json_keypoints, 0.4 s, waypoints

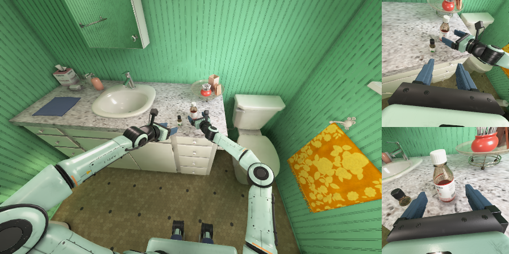R 675 24 61, 87 43 -26, 44 -90 1, 94. L 453 149 179, 74 -34 -58, -42 -91 0, 54. Camera 35 7 672, 66 6 -75, 8 -100 0
{"right": {"points": [570.9, -27.1, 92.6, 649.4, 75.2, 60.7, 700.0, -27.0, 61.3]}, "left": {"points": [364.3, 190.2, 248.2, 437.6, 115.4, 178.9, 468.8, 182.4, 179.1]}}

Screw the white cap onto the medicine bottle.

{"right": {"points": [493.0, -56.2, 159.6, 572.2, 38.2, 110.1, 615.5, -67.2, 109.5]}, "left": {"points": [364.4, 189.7, 248.4, 437.7, 114.9, 179.1, 468.9, 181.9, 179.3]}}
